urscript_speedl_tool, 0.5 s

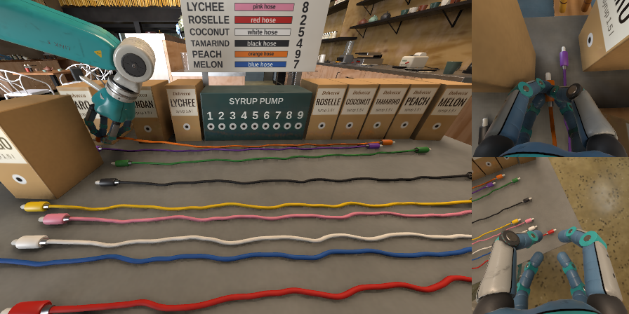R 564 -73 52, 22 81 55, 44 42 -80, 32, tips 0 -23 123, 23 0 123, 0 23 123, -23 0 123. L -338 173 397, -65 76 2, -52 -46 72, 5, tips 0 1 120, 7 0 122, 0 -18 122, -16 0 121. Base. Head 28 31. Camera 242, 0 52 85, 100 0 0

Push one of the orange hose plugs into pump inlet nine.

speedl(in_tool([0.000, 0.000, 0.000, 0.00, 0.00, 0.00]), a=5) # right
rq_move(190) # right
set_thumb([0.000, 0.000, 0.000]) # right
set_index([0.000, 0.000, 0.000]) # right
set_middle([0.000, 0.000, 0.000]) # right
set_ring([0.000, 0.000, 0.000]) # right
speedl(in_tool([0.015, 0.020, -0.096, -0.13, -0.12, 0.16]), a=5) # left
rq_move(255) # left
set_thumb([0.000, -0.008, -0.007]) # left
set_index([-0.008, 0.000, -0.010]) # left
set_middle([0.000, 0.010, -0.010]) # left
set_ring([0.009, 0.000, -0.010]) # left
set_base([0.000, 0.000, 0.000])
set_head([0.00, 0.00])
